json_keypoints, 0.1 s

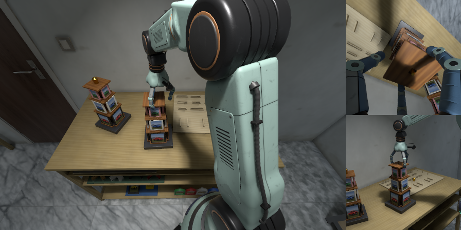R 499 -68 323, 3 1 -100, 49 87 2, 99, tips 0 -51 147, 57 26 147, -54 25 147. Base. Head -34 47. Camera 35 166 764, 56 -38 -74, -56 -83 0
{"arm": {"points": [496.1, -69.2, 443.2, 470.0, -119.7, 321.8, 528.4, -15.6, 324.7], "thumb": [0.0, -51.1, 147.5], "index": [56.6, 26.3, 147.1], "middle": [-54.1, 24.7, 147.1]}, "base": [0.0, 0.0, 0.000], "head": [-0.593, 0.826]}

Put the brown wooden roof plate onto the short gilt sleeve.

{"arm": {"points": [496.1, -69.2, 442.1, 473.7, -113.2, 320.8, 524.8, -22.0, 323.4], "thumb": [0.0, -50.9, 147.5], "index": [40.6, 23.0, 148.0], "middle": [-38.1, 22.0, 147.7]}, "base": [-0.1, -0.1, 0.000]}
